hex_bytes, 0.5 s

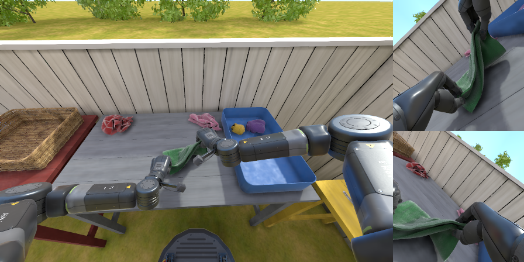R 16 487 402, -18 91 38, -40 -42 81, 3, tips 15 35 125, 21 53 126, 2 54 127, -12 47 122, -27 49 109. L -133 569 324, 2 91 41, -1 41 -91, 0, tips 17 -37 125, 21 -53 126, 5 -50 126, -12 -47 122, -27 -49 109. Base. Head 0 43. Camera 1386, 0 71 70, 100 0 0

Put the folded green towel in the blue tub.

800800800800800800FFF8008008008008008008008008008008008008008008008008457A48008008008187BFAE48E381157E8847F662D8407FE6B87FA8036B5801800800800800800
